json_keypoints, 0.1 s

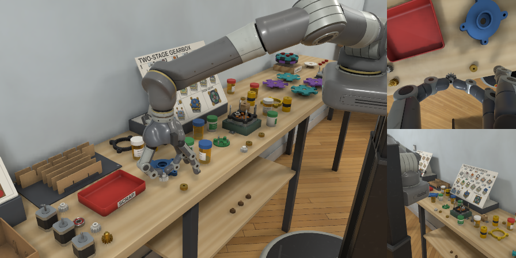R 568 430 89, 1 0 -100, -59 -81 -1, 6, tips 0 -17 158, 30 102 173, 0 13 160, -30 95 176. Base. Camera 221 1211 647, 28 -85 -44, -95 -32 1
{"arm": {"points": [567.1, 429.7, 208.7, 575.6, 440.7, 88.8, 560.3, 419.6, 88.6], "thumb": [0.0, -16.7, 158.2], "index": [30.3, 102.3, 173.4], "middle": [0.0, 12.7, 160.3], "ring": [-30.3, 95.3, 176.1]}, "base": [0.0, 0.0, 0.000]}

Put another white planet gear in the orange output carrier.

{"arm": {"points": [564.0, 410.4, 252.4, 568.5, 419.4, 132.5, 559.0, 401.8, 132.4], "thumb": [0.0, -13.1, 155.8], "index": [30.3, 100.9, 174.1], "middle": [0.0, 7.2, 157.2], "ring": [-30.3, 94.8, 176.4]}}
